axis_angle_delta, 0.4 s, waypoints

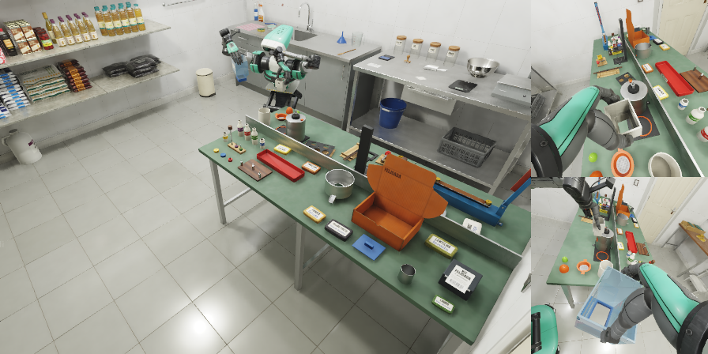R 510 -144 1248, -20 20 -96, 71 70 0, 96, tips 15 -21 118, 21 111 122, 4 109 124, -12 109 121, -28 103 103. L 614 255 1170, 41 -10 -91, -24 -97 -1, 60, tips 15 -8 124, 23 -84 125, 6 -84 125, -10 -43 56, -22 -42 51. Base. Camera 2630 1104 2076, -69 -35 -63, -42 91 -3

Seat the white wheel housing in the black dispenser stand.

right position: -0.1 0.0 0.1; thumb: -0.1 1.4 0.5; index: -0.1 -0.8 0.3; middle: 0.1 -0.9 0.1; ring: 0.1 -0.8 0.2; little: -0.1 0.0 0.0
left position: 0.0 0.0 0.1; gripper: 4.6; thumb: 0.1 -2.5 -0.3; index: -0.1 1.3 -0.1; middle: 0.0 1.1 -0.2; ring: 0.0 0.0 0.0; little: 0.0 0.0 0.0
base: -6.8 6.4 -0.6
